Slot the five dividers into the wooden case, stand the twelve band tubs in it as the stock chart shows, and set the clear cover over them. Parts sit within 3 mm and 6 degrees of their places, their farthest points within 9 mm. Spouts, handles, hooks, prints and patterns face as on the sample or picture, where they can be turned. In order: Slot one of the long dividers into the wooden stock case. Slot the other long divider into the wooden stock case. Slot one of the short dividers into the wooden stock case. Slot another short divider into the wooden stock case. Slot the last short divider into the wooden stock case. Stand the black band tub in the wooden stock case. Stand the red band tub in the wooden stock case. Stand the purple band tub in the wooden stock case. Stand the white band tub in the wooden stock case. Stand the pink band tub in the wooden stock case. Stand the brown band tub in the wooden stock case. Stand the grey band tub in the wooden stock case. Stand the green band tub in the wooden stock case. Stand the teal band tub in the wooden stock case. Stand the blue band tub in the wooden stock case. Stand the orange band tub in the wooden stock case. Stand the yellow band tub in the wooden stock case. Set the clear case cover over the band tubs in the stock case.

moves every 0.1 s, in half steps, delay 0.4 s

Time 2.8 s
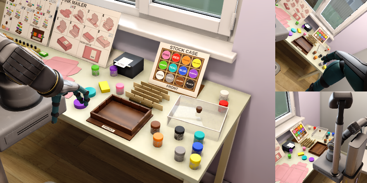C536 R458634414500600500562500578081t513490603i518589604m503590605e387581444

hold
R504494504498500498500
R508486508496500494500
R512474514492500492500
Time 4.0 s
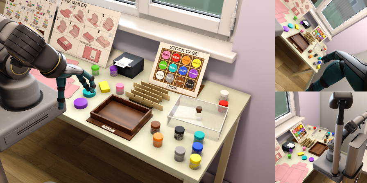C536 R463624419511599489561502579081t513490603i518589604m503590605e385577451

R559524571484494498500e539480561
R559550569488494502500e549484555
R557574567492494506500e557488545
R551594563498494510500e562492533
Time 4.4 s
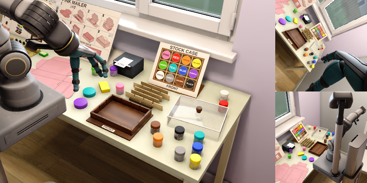C536 R472619429519595476559508580081t513490603i518589604m503590605e386572463

R541610561502496512500e566496521
R529620558508498514500e564502509
R519624556512500514500e562506497
R509620554516502514500e558508485
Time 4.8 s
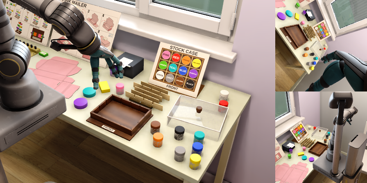C536 R482629441518594470556515582081t513490603i518589604m503590605e395569473

R499612554518504512500e550508477
R493600554520506510500e542510469
R489586556520506508500e534512468
R489572554520506508500e528512466
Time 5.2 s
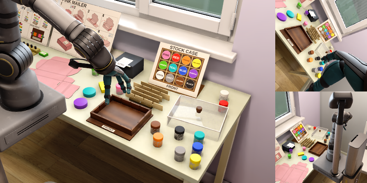C536 R487651452510596475554516583081t513490603i518589604m503590605e407569475

R487558550518504506500e522512466
R489544544518504504500e514510468
R490530536514504502500e508508472
R494522530512504502500e506506478
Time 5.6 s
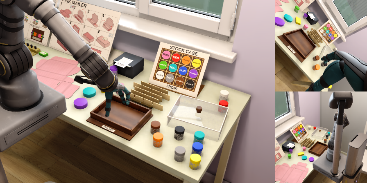C536 R485669462503599487556509582081t513490603i518589604m503590605e415571471

R496514522508504502500e504504484
hold
hold
R500500502
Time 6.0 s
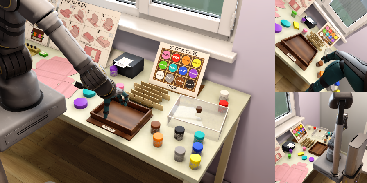C536 R483677470500600497558502582081t513490603i518589604m503590605e418573465

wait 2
R510508524t500501500i500499500m500499500
R523516550t500506501i500494501m500493500
R537528585500498500500t500511501i500489501m500488500
R547536607t500515501i500486501m500488500
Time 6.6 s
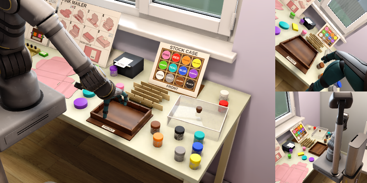C536 R482678472500600500559500581081t513490603i518589604m503590605e419574463

R552542625500496498500t500513500i500488500m500488500
R554542631t500511500i500489500m500488500
R556542633t500512500i500490500m500488500
R556542631500498500500t500513500i500488500m500488500
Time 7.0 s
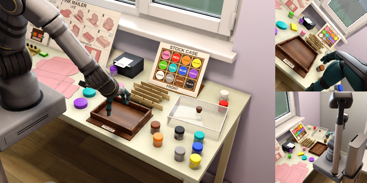C536 R486681479500600500559500581075t513495604i518582605m503583605e422575462

R556542631t500511500i500488500m500488500
R556542631t500510500i500487500m500488500
R558540633502498498500t500510500i500494500m500495500
R558540633t500504500i500494500m500494500
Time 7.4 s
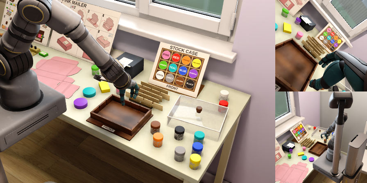C536 R495689502500600500557500582045t513511605i518567606m503568605e436582463

R558542631500498498500t500504500
R556544629500498498500t500504498i500495498m500497499
R552548621500498498500t501514496i499491497m500495498
R545550607500498498500t500501500i500501500m500499500
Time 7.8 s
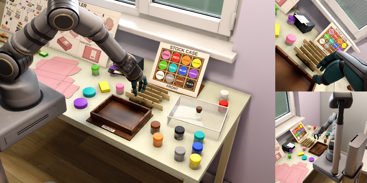C536 R505696526499600500556501583018t513524605i518553606m503555606e449591474

R533550576500498498500
R521544546
R510528518
R504512506
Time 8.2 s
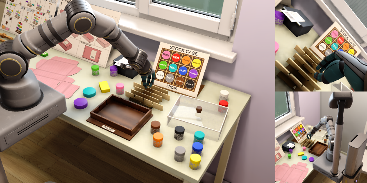C536 R515705549499600500555500583006t513531603i517547604m503550605e456604495

hold
hold
hold
hold
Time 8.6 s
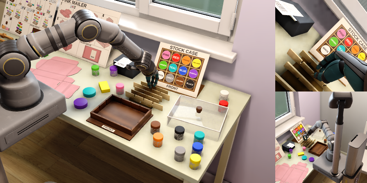C536 R520713560500600500554500584009t513529604i518551605m503550605e458615504

hold
R502498498
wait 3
R498508500
R496518498
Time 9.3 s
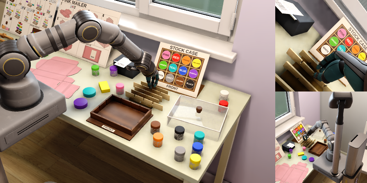C536 R520713560500600500554500584009t513529604i518551605m503550605e458615504

R496524498
R498522500
R500516500
R500510500
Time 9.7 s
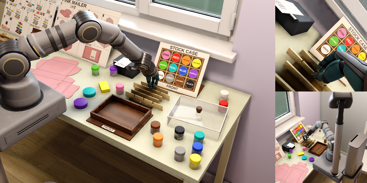C536 R520714560500600500554500584009t513529604i518551605m503550605e458615504

hold
R500502500
hold
hold
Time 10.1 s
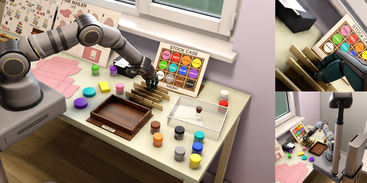C536 R520718559500600500554500584009t513529604i518551605m503550605e459618503

hold
Rt500504500i500495500m500495500
hold
Rt500505500i500494500m500495500
Rt500505500i500494500m500495500
R500484500t500501500i500497500m500499500
R500458500t500504498i500497498m500498498
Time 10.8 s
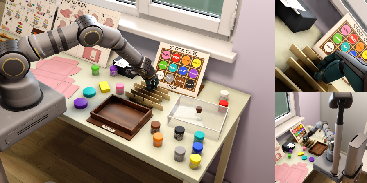C536 R520718559500600500554500584008t513529604i518550606m503549605e460619503

R494432490t501509496i499495497m500497498
R480416474500498500500t501512495i499494497m500497498
R459424445502498500500
R435448413504496500500m500496498
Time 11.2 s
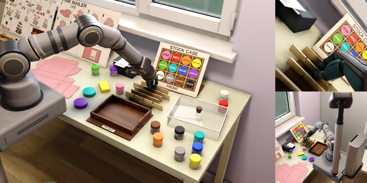C536 R520717559500600500554500584000t513532605i518545606m503545606e459618503

R414476389504494498500t501509497i500493497
R402492379506492498500
R404504381506492496500
R410516389506492496500
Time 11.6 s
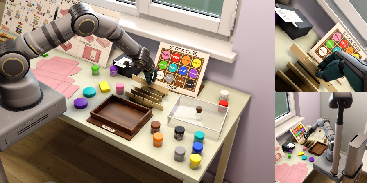C536 R516704555501600500554499584000t513534604i517545605m503545605e456606498

R429526413
R451536443504496500500
R476532472502498500500
R490522488
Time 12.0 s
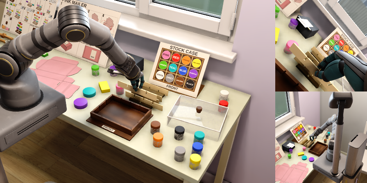C536 R500702535502600504551496586000t513533604i518544605m503545605e454599467

hold
hold
hold
R500502502498504500500e500512490
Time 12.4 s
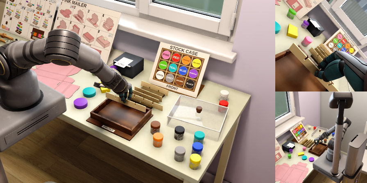C536 R490707522504600506548493587000t513533604i518544605m503545605e451607448

R500504502498508498500e498522480
R500506500498508498500
hold
R502504500
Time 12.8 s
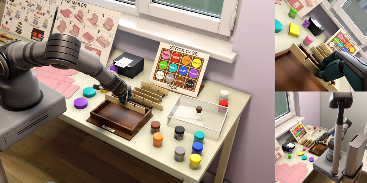C536 R490708522504600506548493587000t513533604i518544605m503545605e451608447

R500506502
R500508502
R500508502
R500508500
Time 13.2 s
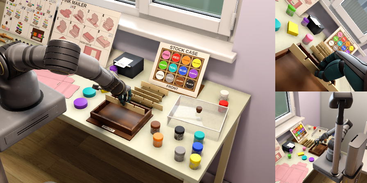C536 R490709522505600505552493585000t513533604i518544605m503545605e450611444

R500508500
hold
hold
hold
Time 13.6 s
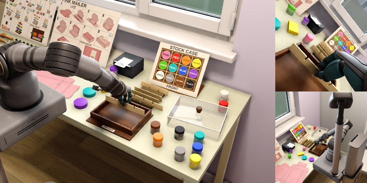C536 R490711522505600505552493585000t513533604i518544605m503545605e451613444

R502508502t501513495i499492497m501495498
R502516502t502521490i498487494m501492496
R500522500t503527486i498483491m501491495
R500526500m501491495
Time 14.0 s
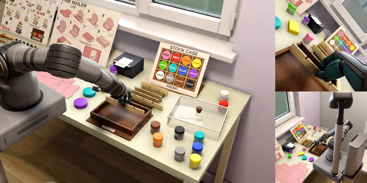C536 R490711522505600505552493585000t513533604i518544605m503544605e451614444

R502528500
R502530500
R500526500
R500522502
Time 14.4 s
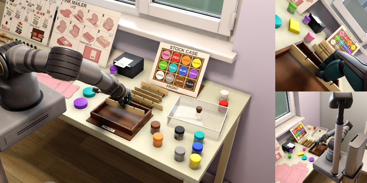C536 R489714522505600505552493585000t512534603i516544605m503544605e452616443

hold
hold
hold
R500506502t501514495i499491497m500495498
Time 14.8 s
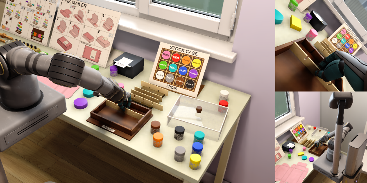C536 R490718522505600505552493585000t513535604i518544605m504544605e453620442

R500502502t500501500i500499500m500499500
Rt500499500i500501500m500501500
Rt500499499i500501499m500502499
Rt500499499i500502499m500502499
R502496500t500498500i500503500m500503500
R502478500t500498500i500503500
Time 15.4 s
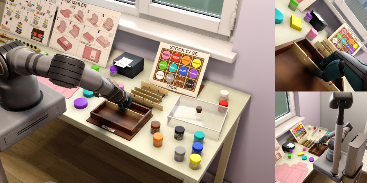C536 R490718522505600505552493585000t513533604i518544605m504544605e453621442

R504458504
R518446518i500502500m500502500
R536444535498502504500t500499500
R565460557494502506500t500499501i500502501
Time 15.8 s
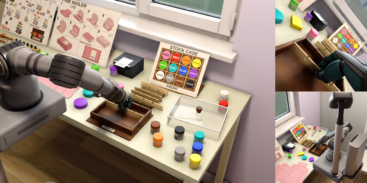C536 R490718522505600505552493585003t513531604i518547605m504547604e453621443

R581478573494504506500t500499501m500501501
R585498577494504506500
R577512569496504504500t500499500
R555524549
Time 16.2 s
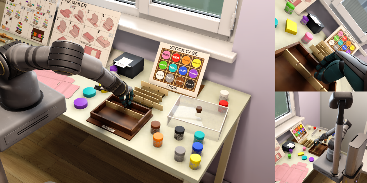C536 R493710524504600504552494585007t513530604i518549605m504549605e453611448

R530530530498500500500
R512522512
hold
hold
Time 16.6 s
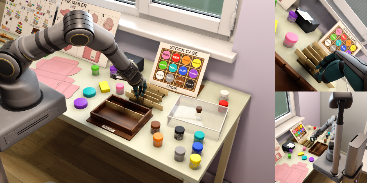C536 R507709537500600501554499584010t512528605i518551606m504550606e458603477

R498502500
hold
R500502500
R498510500
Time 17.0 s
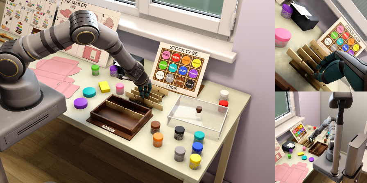C536 R511713540500600500554500584010t512528604i518551606m504550606e460607483

R498518500
R498524500
R500524500
R500518500
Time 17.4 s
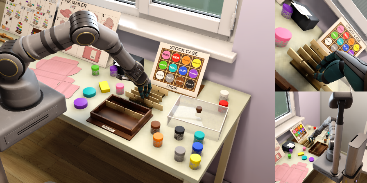C536 R511713540500600500554500584010t512528604i518551606m504550606e460607483

R500510500
hold
hold
R500500500
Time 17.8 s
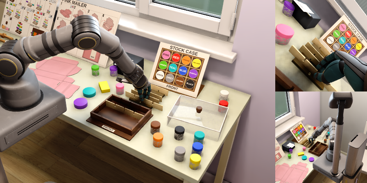C536 R510717540500600500554500584010t512528604i518551606m504550606e461611481

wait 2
Rt500505500i500494500m500494500
hold
Rt500505500i499493499m500494499
Rt500505500i499495499m500495499
R500488500t501502499i500497499m500499499
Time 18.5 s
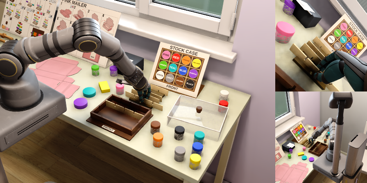C536 R510718540500600500554500584010t512528604i518551606m504550606e462612481

R500466500500502500500t501507497i500496498m500498498
R496440496t501511496i499494497m500497498
R486422486500500500500t501511496e462426511
R468426464502498500500i499494498
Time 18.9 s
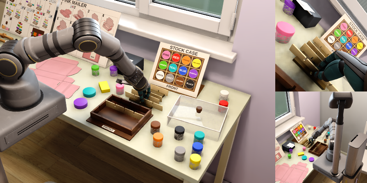C536 R510718540500600500554500584000t512532605i518545606m504545606e462612481

R441444435504496498500i500493498
R419470411504496498500
R409488399506494496500t501509497i500493497m500496498
R409504405506494496500
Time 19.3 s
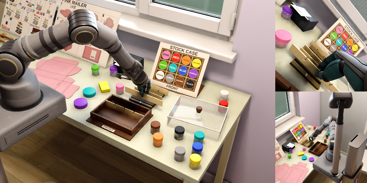C536 R510709539500600500555500584000t512533604i517544605m504545605e458604482

R417518413506494496500
R435528435504496498500
R457536459
R478530480502498500500
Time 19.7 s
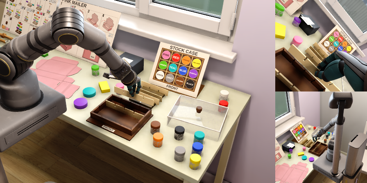C536 R497702525502600502553497585000t512533604i518544605m504545605e451598460

R492518492
hold
hold
hold
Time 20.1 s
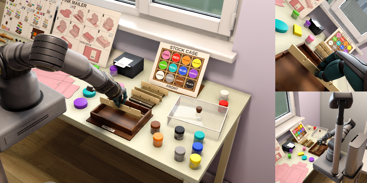C536 R484706512504600506551493586000t512533604i518544605m503544605e443606438

hold
hold
R502502502
hold
hold
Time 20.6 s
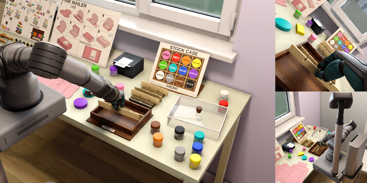C536 R483708511504600506550493586000t512533604i518544605m503544605e442609436

hold
R500500502500504502500
R498502500502508504500
R498502500502508502500
R500504500
R500504502
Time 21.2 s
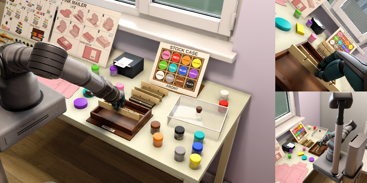C536 R483709511504600506550493586000t512533604i518544605m503544605e443609436

R500506502
R500508500
R502508500
R502508500
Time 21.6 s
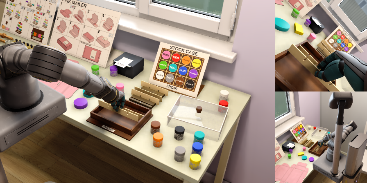C536 R483709511503600507554493584000t512533604i518544605m503544605e442611435

R500508502
hold
R500504502
hold
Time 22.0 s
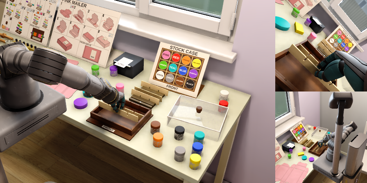C536 R483711511503600507554493584000t512533604i518544605m503544605e442613434

hold
R500508502t502517493i499489496m501494498e502512496
R500516502t503526487i498483492m501491496e504520494
R500524502t503527486i498483491e506528494
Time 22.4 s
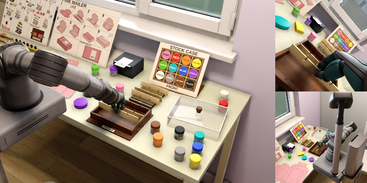C536 R483711511503600507554493584000t512533604i518544605m503544605e443614434

R500528502i497482491m500490495e506532494
R500530502e504534492
R500530500t504526486e502534490
R500528500e504534496
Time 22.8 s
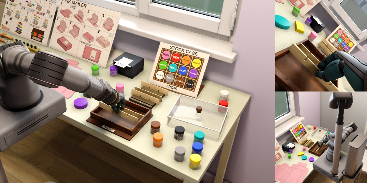C536 R483712511503600507554493584000t512534604i519543605m504544605e443615433

R500526500e502526494
Re504516500
R502512502
R502512502
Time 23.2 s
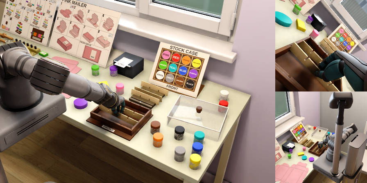C536 R483716511503600507553492584000t512534604i518543605m504544605e444620432

hold
hold
R502508502t502514495i499490496m500495498
R502504502t500499500i500499500m500499500
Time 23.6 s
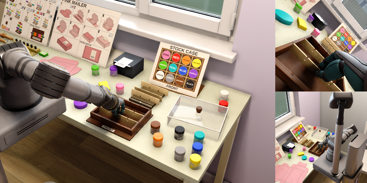C536 R483718511503600507553492584000t512535603i518543605m504544605e444622432

R502502502i500501500m500501500
Rt500499500i499502500m500502500
Rt500499499i500502499m500502499
R500496500t500498500i500503500m500503500e498496498
R500474502t500497500i500504500m500504500e496474504
R506450508i500504500m500504500e498448518
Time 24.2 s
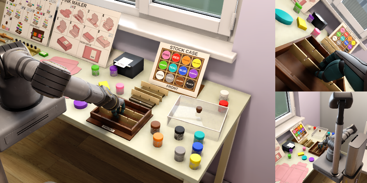C536 R483719512503600507554493584000t512532604i519544606m504545606e444622432

R526438534498500502500e517432546
R549442567t501499501e541432581
R573460599496500502500e564446617
R586480615496500502500e570462649
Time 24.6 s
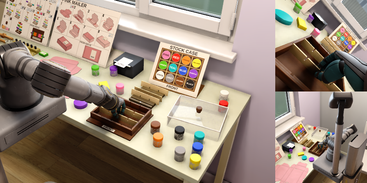C536 R483717511503600507554493584005t512530604i518548606m504548606e444620432

R588494621496502502500e558466675
R588500619496502502500e535466704
R590498619496502500500e509480716
R592492621496500498500e489508706
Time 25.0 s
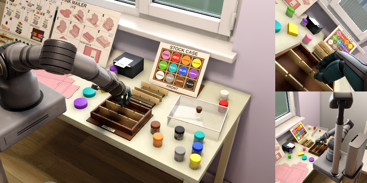C536 R491707521502600505554494584010t512528604i518550605m504551605e450609445

R590498619496500498500e484546676
R584512611496500500500
R563530587496500500500
R541542557
